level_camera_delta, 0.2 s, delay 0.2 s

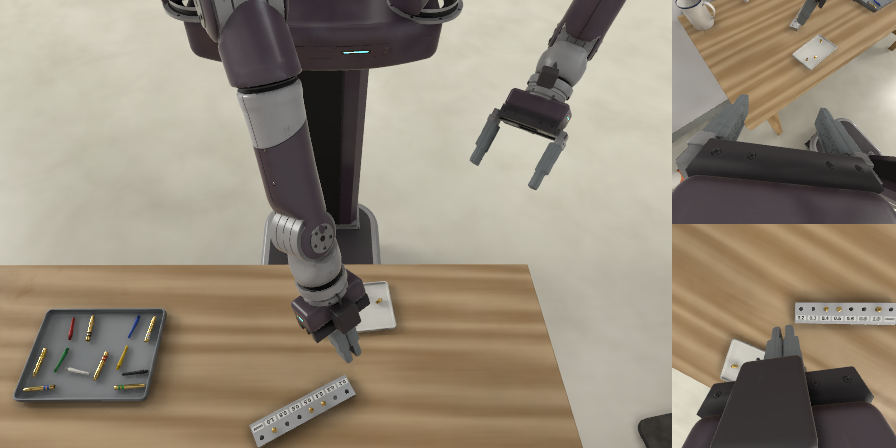R 26 660 249, 27 90 -33, -78 1 -62, 6. L 287 544 514, -43 65 -63, -72 17 67, 94. Camera 720, 1 81 59, 100 -1 0

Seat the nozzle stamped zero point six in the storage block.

R449502430499517500494 L500500500500500500500
